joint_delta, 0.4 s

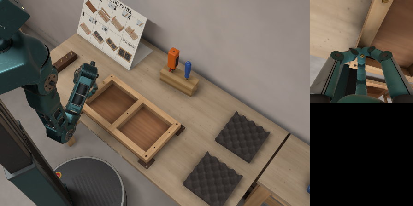R joints -34 -8 131 37 -102 129, 252 195 64, -1 0 -100, 18 -98 0, 0, tips 0 -6 152, 7 4 152, -7 4 152. Torso joints 750. Base. Camera 101 -745 1351, 26 48 -84, 87 -48 0

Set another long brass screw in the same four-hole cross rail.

R500498497499505496500t500499500i501500500m499500500 B500500500
